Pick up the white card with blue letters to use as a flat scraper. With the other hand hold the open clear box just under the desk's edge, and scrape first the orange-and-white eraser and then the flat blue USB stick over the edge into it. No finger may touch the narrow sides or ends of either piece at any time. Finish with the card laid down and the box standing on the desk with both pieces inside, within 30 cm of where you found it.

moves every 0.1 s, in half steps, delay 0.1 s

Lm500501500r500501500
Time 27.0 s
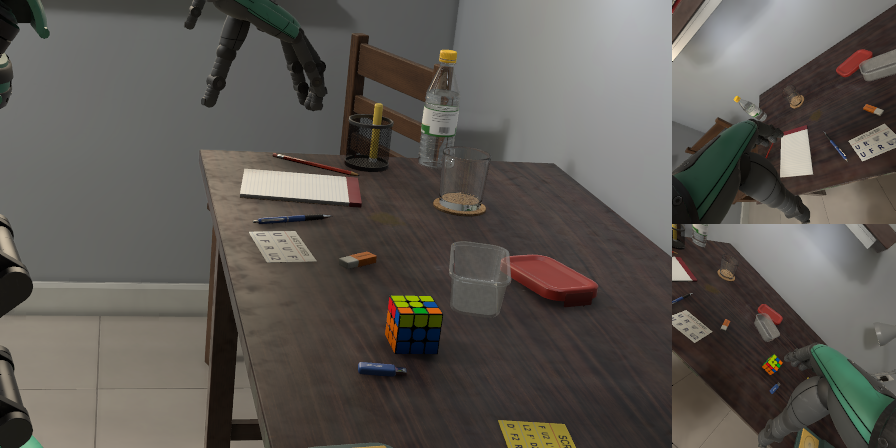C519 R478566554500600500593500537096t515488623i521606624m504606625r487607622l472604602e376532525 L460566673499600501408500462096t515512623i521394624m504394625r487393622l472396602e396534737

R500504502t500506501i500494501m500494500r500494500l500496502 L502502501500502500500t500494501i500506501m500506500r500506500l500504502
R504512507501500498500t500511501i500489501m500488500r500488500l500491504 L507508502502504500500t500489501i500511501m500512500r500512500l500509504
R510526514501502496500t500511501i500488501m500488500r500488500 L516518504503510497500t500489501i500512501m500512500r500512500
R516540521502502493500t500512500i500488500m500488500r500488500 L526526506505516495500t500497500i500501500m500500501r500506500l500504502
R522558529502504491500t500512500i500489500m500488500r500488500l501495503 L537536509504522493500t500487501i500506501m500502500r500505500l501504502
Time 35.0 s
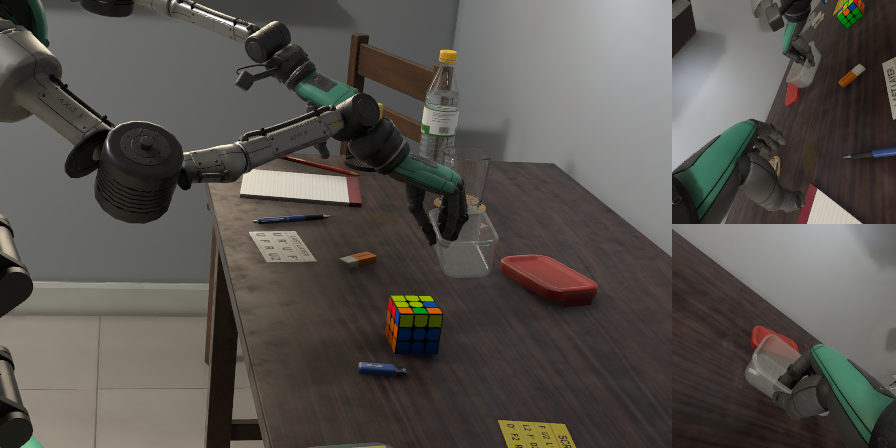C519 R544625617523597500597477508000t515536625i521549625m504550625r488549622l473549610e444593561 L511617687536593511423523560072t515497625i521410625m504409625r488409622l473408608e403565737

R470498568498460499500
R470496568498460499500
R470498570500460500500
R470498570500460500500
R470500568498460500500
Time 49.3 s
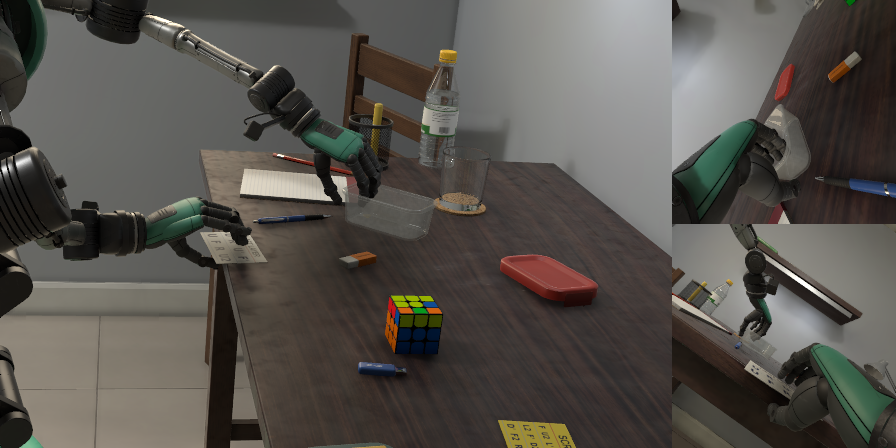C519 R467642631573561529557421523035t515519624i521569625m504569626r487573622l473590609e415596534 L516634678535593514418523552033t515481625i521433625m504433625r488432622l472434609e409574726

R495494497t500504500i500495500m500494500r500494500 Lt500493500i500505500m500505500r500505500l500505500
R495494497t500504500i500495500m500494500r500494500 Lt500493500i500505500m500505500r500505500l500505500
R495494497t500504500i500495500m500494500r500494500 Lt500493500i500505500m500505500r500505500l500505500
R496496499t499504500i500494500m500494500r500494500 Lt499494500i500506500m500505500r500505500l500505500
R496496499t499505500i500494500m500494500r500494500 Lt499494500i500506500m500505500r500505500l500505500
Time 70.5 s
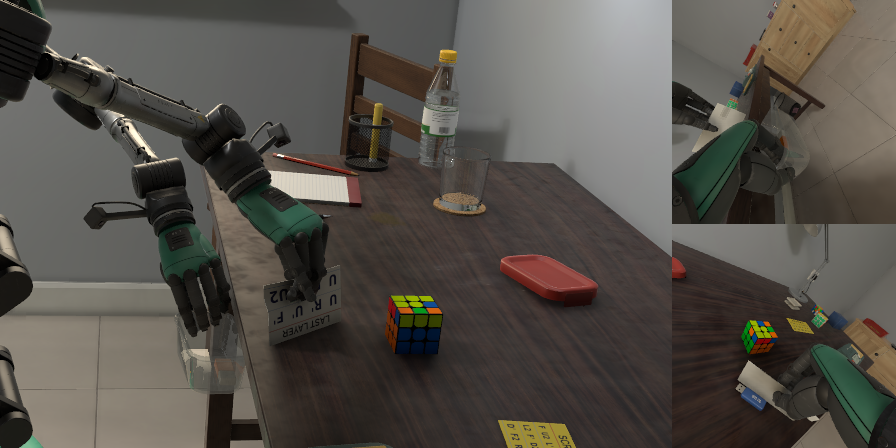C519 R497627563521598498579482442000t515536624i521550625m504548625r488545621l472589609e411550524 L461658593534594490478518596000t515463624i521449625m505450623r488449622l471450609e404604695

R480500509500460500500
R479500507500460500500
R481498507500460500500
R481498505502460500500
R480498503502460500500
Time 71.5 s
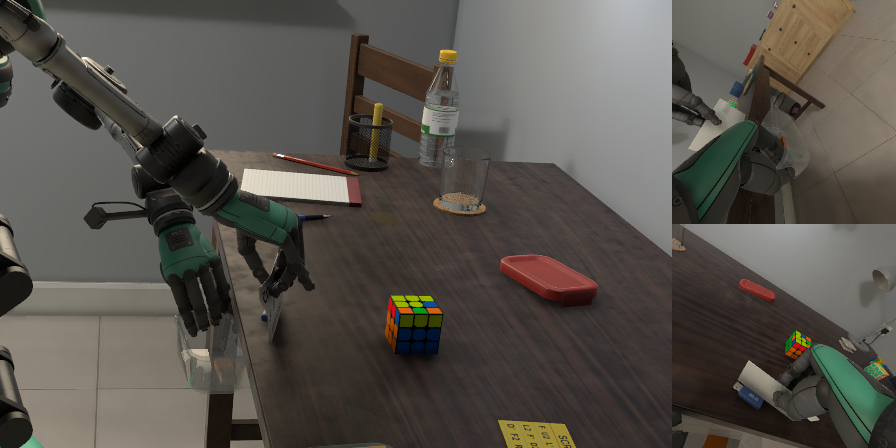C519 R487627566518598512598482506000t515536624i521550625m504548625r488545621l472589609e397532525 L461658593534594490478518596000t515463624i521449625m505450623r488449622l471450609e404604695

R473498499500486500500
R467500500500492500500
R467500498
R468500498
R475498498
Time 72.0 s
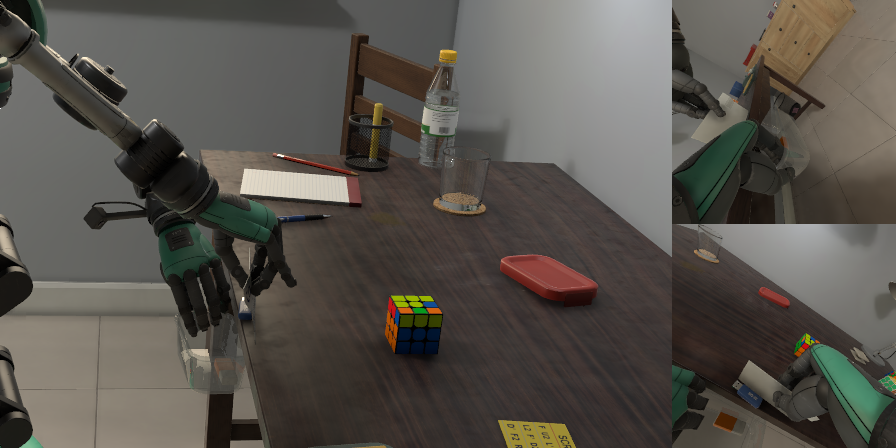C519 R480627566516598515597481518000t515536624i521549625m504548625r488545621l472589609e390531525 L461658593534594490479518596000t515463624i521449625m505450623r488449622l471450609e404604695

R482500501
hold
R496500499
Lt501487495l501500500
hold
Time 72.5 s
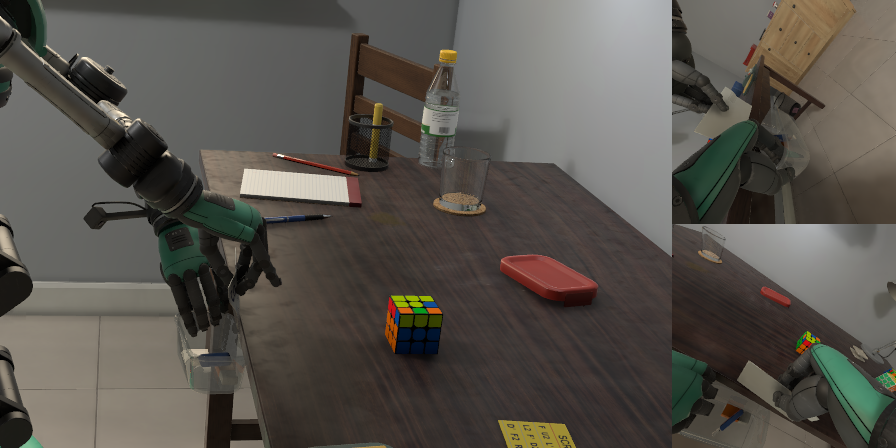C519 R476627566516598515597481518000t515536624i521549625m504548625r488545621l472589609e387531525 L461658593534594490478518596000t515464624i521449625m505450623r488449622l472450609e404604695

hold
R511494501 L494498508
R520488507500500498500 L486498518
R533480516500498494500 L476500535
R544472526501498489500 L467498548498500499500
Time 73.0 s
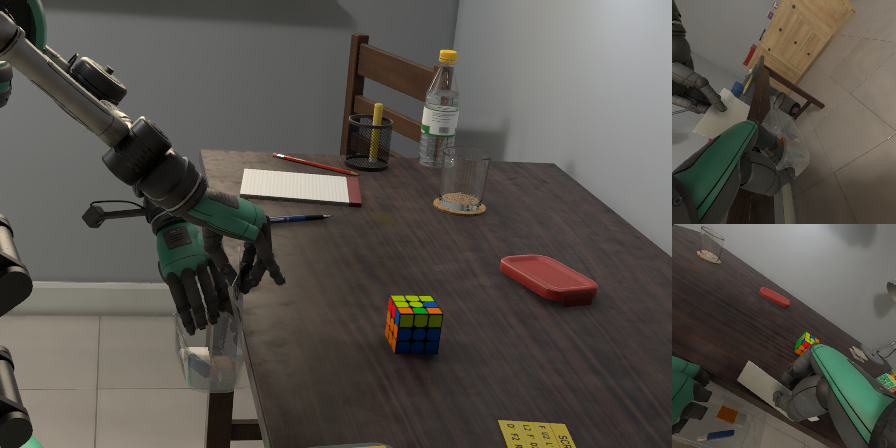C519 R478626566516598515597481518000t515536624i521549625m504548625r488545621l472589609e388530525 L460658594534594490479518596000t515464624i521449625m505450623r488449621l472450609e403604697

R557470537501496481500 L460492562
R564474550502494475500 L454482570
R567486559502490468500 L456468571498500500500
R565498560504490466500 L460452568
R556512556504492468500 L468432562
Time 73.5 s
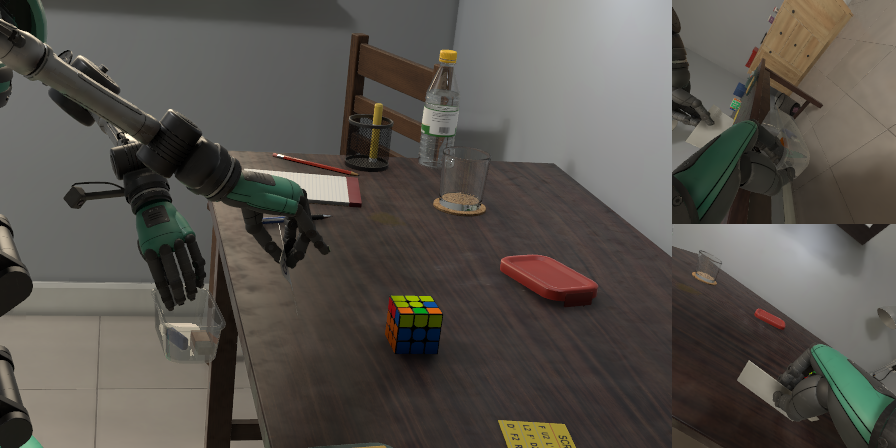C519 R492620576531593517591465522000t515536624i521549625m504548625r488545621l472589609e394541521 L450654609535593489479520596000t515464624i521449625m505450623r488449621l472450609e397607715

R545520546503494472500 L475416556l500500501e498460565
R529526532502494477500 L486408549
R516528521501496481500 L495406547
R504526509501498487500 L512416547
R499520504 L530430546
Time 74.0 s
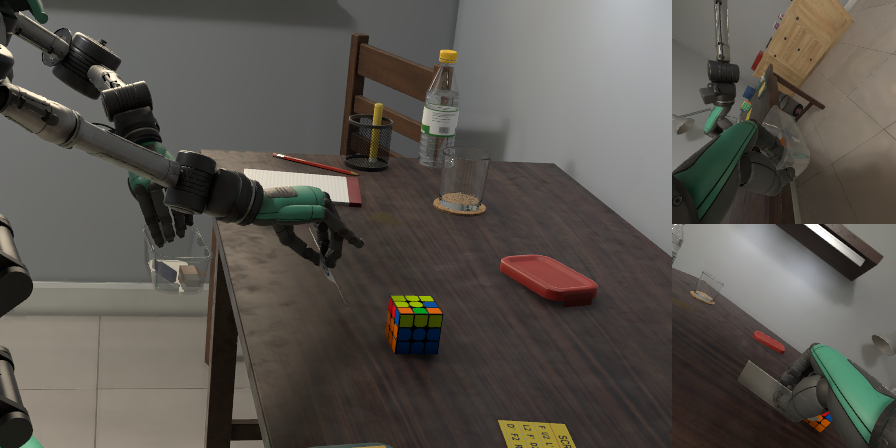C519 R503625586550584522580446526000t515536624i521549625m504548625r488545621l472589609e403559520 L445635623535593488478520596000t515464624i521449625m505450623r488449621l472450610e396599730

R500514500 L553450546
R500510500 L572464546
R500506500 L589480543
L602488542
L605496541
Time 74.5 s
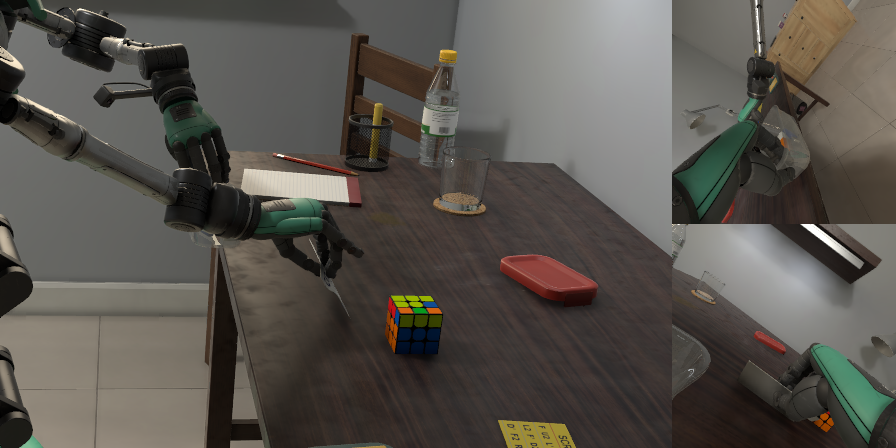C519 R503628587552582522578443526000t515536624i521549625m504548625r488545621l472589609e405560521 L459623634534593488478520596000t515464624i521449625m505450623r488449621l472450610e398589736

L607498539
L607502539
L606504537
L602510534
L592514530e529492445
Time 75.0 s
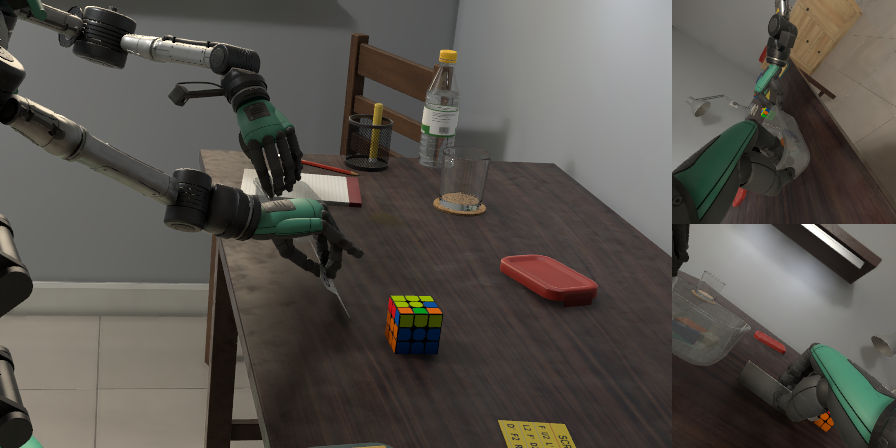C519 R503628587552582522578444526000t515536624i521549625m504548625r488545621l472589609e405560521 L485623644533593488479520596000t515464624i521449625m505450623r488449621l472450610e404586728

L577520526e526492448
L561522522
L541524514
L527520508
L514520505
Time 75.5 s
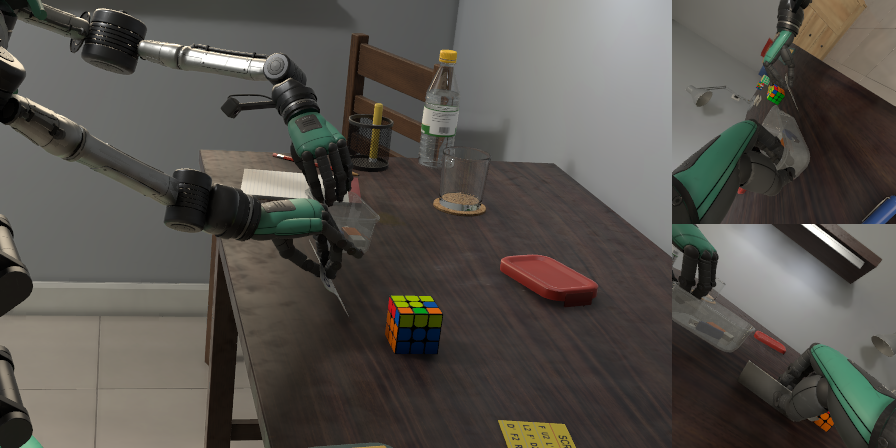C519 R503628587552583522578444526000t515536624i521549625m504548625r488545621l472589609e405560521 L503628650533593488479520596000t515464624i521449625m505450623r488449621l472450610e410585715

L505518503
L498516500
L498512499t500487496l499500500
L500510500
L500506500
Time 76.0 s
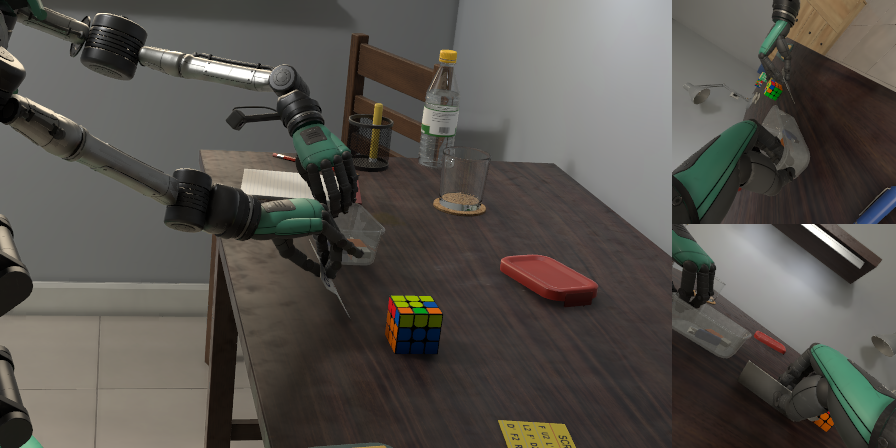C519 R503628587552582522578444526000t515536624i521549625m504548625r488545621l472589609e405560521 L505633650534593488479520596000t515464624i521449625m505450623r488449621l472450610e410587713

hold
hold
hold
hold
R496498501501500498500t500508498i500494498m500498499l500501500 L500500500t500490497i500503499m500501500r500503499
R490498502t500503499i500498499m500499499r500499500 Lt500497499i500501500r500501500
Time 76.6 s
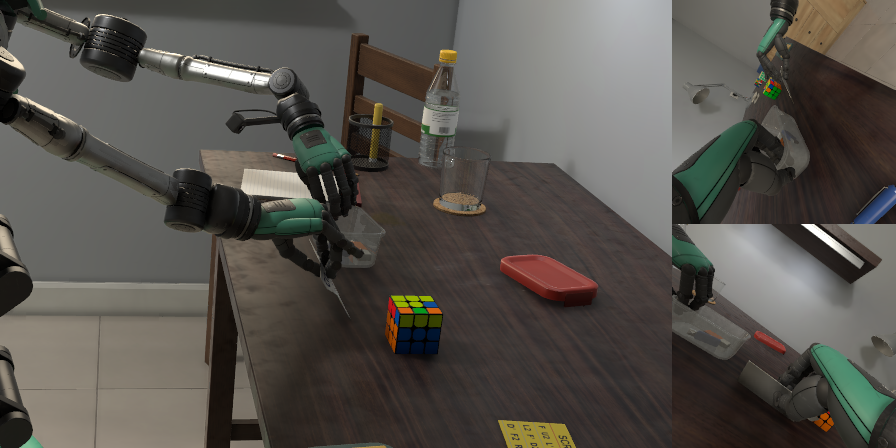C519 R503628587552582522578444526000t515536624i521550625m504548625r488545621l472589609e405560521 L505633650534593488479520596000t515464624i521449625m505450623r488449621l471451610e410587712

R486506502499502496500t500499500i500501500m500501500r500501500 Lt500501500i500499500m500499500r500499500
R485516500497504497500t500499500m500501500r500502500l500501500 Lt500501500i500499500m500498500r500498500l500498500
R488524501496504499500t500499500i500506502m500502500r500503500l500502499 Lt500501500i500498500m500497500r500498500l499498500
R490526501495504503500t500499500i500507502m500503500r500503500l500502499 Lt500502500i500497500m500497500r500497500l500498500
R494522501494506510500t500495500i500510500m500508500r500504500l501504499 L500496500t500505500i500492500m500494501r500493500l501493500
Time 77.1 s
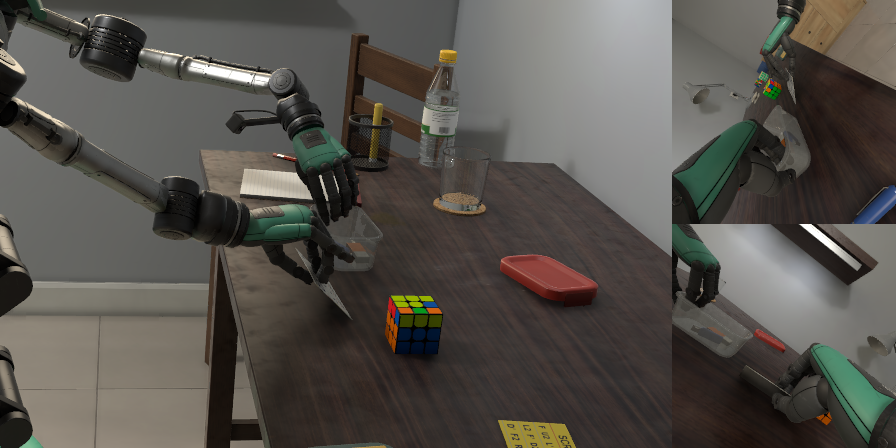C519 R500631587554582519578442525002t515533624i521551626m504550625r487548621l472589609e405561521 L505634650534593488479520596004t515467625i521447625m505447623r488447622l470449610e410588712

R500516502492506517500t500489500i500515499m500512500r499515501l500509496 L499492502t500510499i500485500m500487501r500487500l501482500
R503508503493504520500t500484500i500518499m500515500r499520502l499513494 L499484502t500510500i500485500m500486501l500483500
R503502503493502522500t500484500i500518500m500516500r500523501l500509496 L497476505t500506500m499489501r500490500l501490500
R500500502493502522500t500490500m500515500r500515500l500506497 L497466505r500494500l502493499
R498500500493502522500t500497500 L496460507r500496500
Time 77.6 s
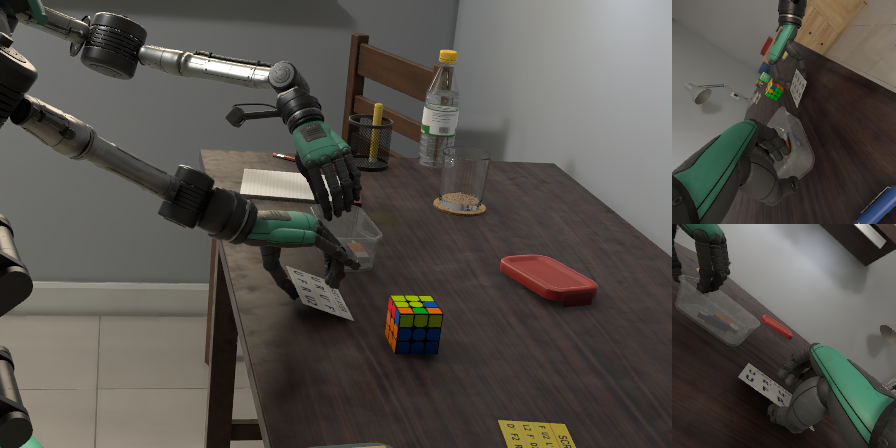C519 R500635587542590513586456525041t515515624i521574626m504570625r487572623l471602603e408560522 L505630651534593488479520596031t515477625i521430625m504431625r488432622l471431610e410587713

R492502500492502525500t500502500r500504499 L495456512
R485504498490504527500t500503500 L493454520l500499500
R479498499489504523500l501499501 L489450530
R479488499492502517500l501498501 L485450539e491478544
R487482499l501497501 L481448548
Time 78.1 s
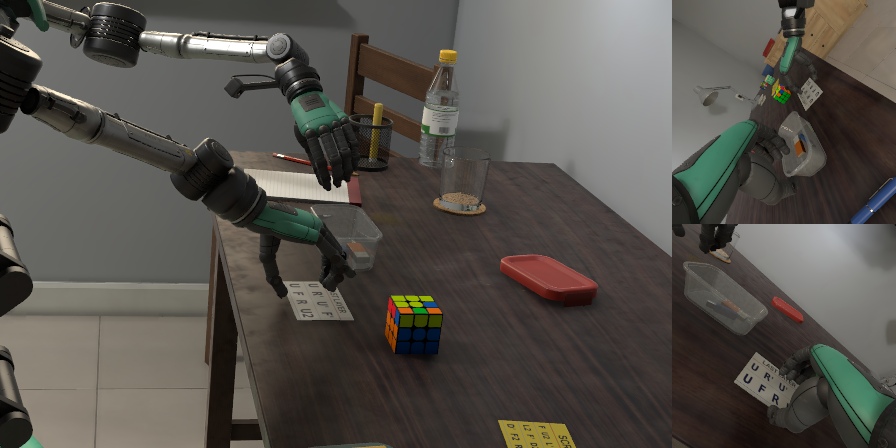C519 R496635587523597505594476525045t515516624i521576626m504577625r487578621l472603603e409559522 L503619656534593488479520596032t515477625i521430625m504430625r488429622l472427609e409583719

R502478500l500497501 L480448552
R519466503l500497502 L482454550
R534456506l500499501 L484462543
R548450508l500498501 L488474532
R556450510l500496502 L493482520
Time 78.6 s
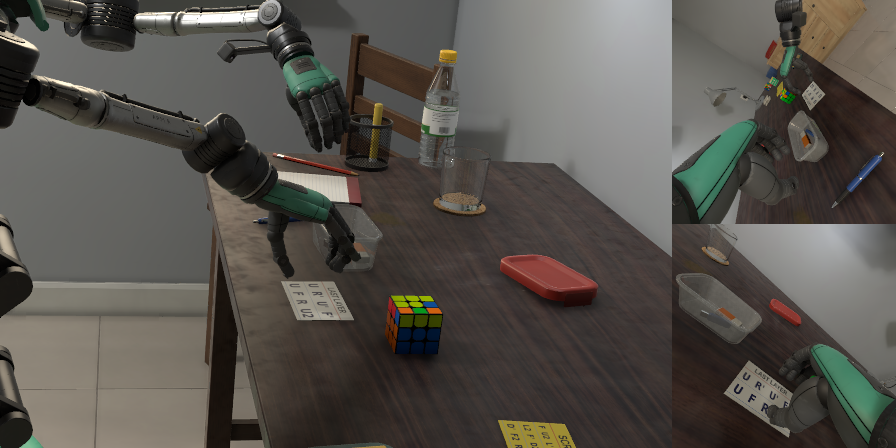C519 R500628587521598504594479525045t515516624i521576626m504577625r487578621l472599605e409558522 L499608667534593488478520596032t515477625i521430625m504430625r488429622l472427609e405579730

R561454511l500496502 L496490509
R560458509l500497501 L499496502502500500500
R548468508l500497501
R533478506l500497501
R515490502l500497501
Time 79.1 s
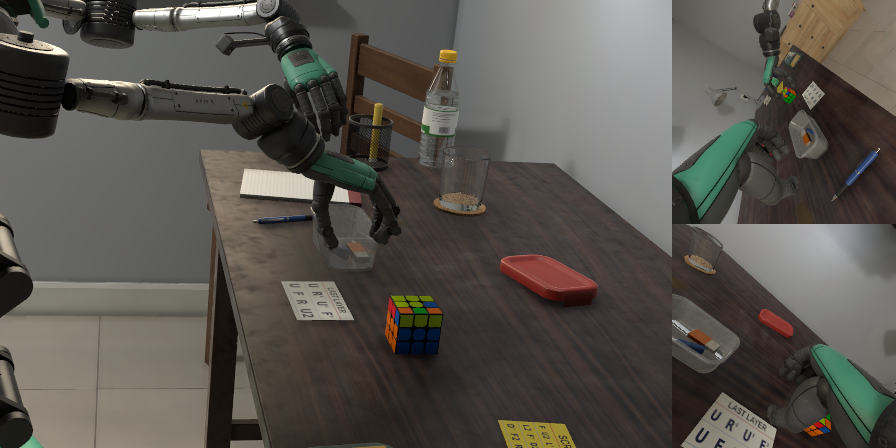C519 R513618590521598504594479525045t515516624i521576626m504577625r487578621l472592608e417562525 L498606669534593489478520596032t515477625i521430625m504430625r488429622l472427609e404578732

Rl500496501
hold
Rl500496500
Rl500496500
Rl500495500
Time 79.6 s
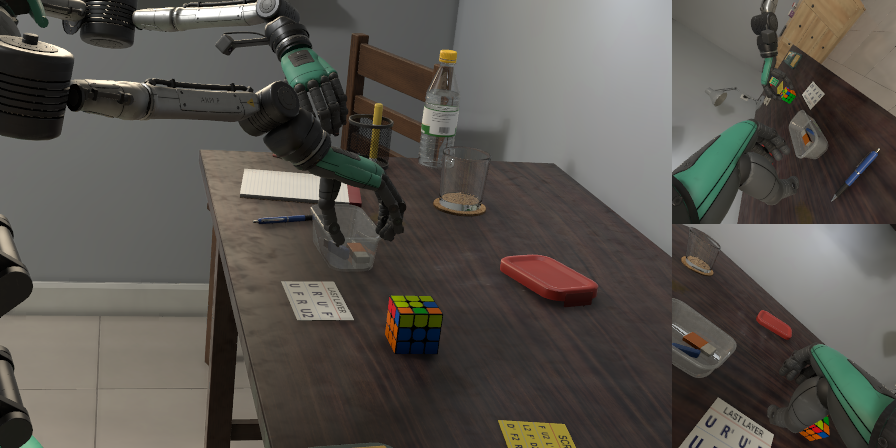C519 R515617590521598504594479525045t515516624i521576626m504577625r487578621l472586609e418562526 L498606669534593489479520596032t515477625i521430625m504430625r488429622l472427609e404578732

Rl500496500
Rl500496500
hold
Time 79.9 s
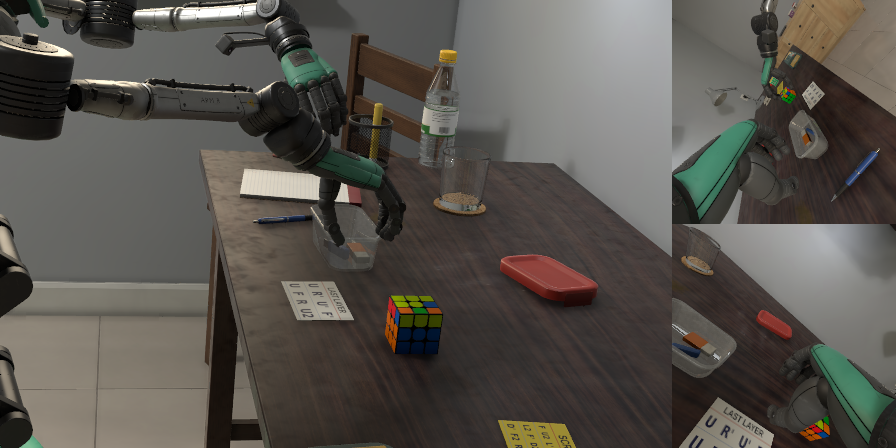C519 R515617590521598504594479525045t515516624i521576626m504577625r487578621l472582609e418562526 L498606669534593489479520596032t515477625i521430625m504430625r488429622l472427609e404578732

R500498500
done
